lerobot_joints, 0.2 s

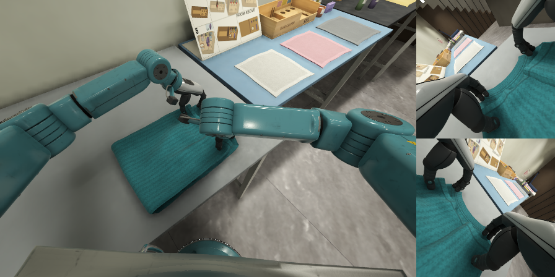R joints 76 13 -86 104 37 -109 114, 469 -33 32, -7 4 -100, 86 -50 -8, 49, tips 15 15 124, 21 79 125, 4 79 125. L joints 71 25 -65 77 65 -61 -6, 599 83 30, -4 5 -100, -64 77 6, 50, tips 15 -14 124, 21 -79 125, 4 -79 125. Torso joints 251. Base. Head 3 56. Camera 162 4 493, 56 3 -83, 5 -100 0
{"right_j1.pos": 75.8, "right_j2.pos": 12.9, "right_j3.pos": -86.4, "right_j4.pos": 104.2, "right_j5.pos": 37.2, "right_j6.pos": -108.9, "right_j7.pos": 114.1, "right_grip.pos": 51, "right_thumb_x.pos": 15.2, "right_thumb_y.pos": 14.9, "right_thumb_z.pos": 124.1, "right_index_x.pos": 20.9, "right_index_y.pos": 78.7, "right_index_z.pos": 125.5, "right_middle_x.pos": 4.0, "right_middle_y.pos": 79.0, "right_middle_z.pos": 125.2, "left_j1.pos": 71.2, "left_j2.pos": 24.9, "left_j3.pos": -65.1, "left_j4.pos": 77.1, "left_j5.pos": 65.1, "left_j6.pos": -61.4, "left_j7.pos": -5.7, "left_grip.pos": 52, "left_thumb_x.pos": 14.6, "left_thumb_y.pos": -14.3, "left_thumb_z.pos": 123.9, "left_index_x.pos": 21.0, "left_index_y.pos": -79.1, "left_index_z.pos": 125.2, "left_middle_x.pos": 4.0, "left_middle_y.pos": -78.9, "left_middle_z.pos": 125.0, "t1.pos": 251.4, "forward.pos": 0.0, "left.pos": 0.0, "turn_left.pos": 0.0, "pan.pos": 3.1, "tilt.pos": 56.0}

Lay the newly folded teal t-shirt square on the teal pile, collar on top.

{"right_j1.pos": 76.9, "right_j2.pos": 13.0, "right_j3.pos": -88.4, "right_j4.pos": 103.8, "right_j5.pos": 38.2, "right_j6.pos": -107.3, "right_j7.pos": 115.5, "right_grip.pos": 51, "right_thumb_x.pos": 15.4, "right_thumb_y.pos": 14.5, "right_thumb_z.pos": 124.1, "right_index_x.pos": 20.9, "right_index_y.pos": 78.9, "right_index_z.pos": 125.5, "right_middle_x.pos": 3.9, "right_middle_y.pos": 79.0, "right_middle_z.pos": 125.1, "left_j1.pos": 70.8, "left_j2.pos": 24.9, "left_j3.pos": -65.3, "left_j4.pos": 77.1, "left_j5.pos": 64.6, "left_j6.pos": -60.8, "left_j7.pos": -5.5, "left_grip.pos": 52, "left_thumb_x.pos": 14.7, "left_thumb_y.pos": -13.9, "left_thumb_z.pos": 123.9, "left_index_x.pos": 21.0, "left_index_y.pos": -78.8, "left_index_z.pos": 125.4, "left_middle_x.pos": 4.0, "left_middle_y.pos": -79.0, "left_middle_z.pos": 125.0, "t1.pos": 251.0, "forward.pos": 0.0, "left.pos": 0.0, "turn_left.pos": 0.0, "pan.pos": 3.3, "tilt.pos": 56.0}
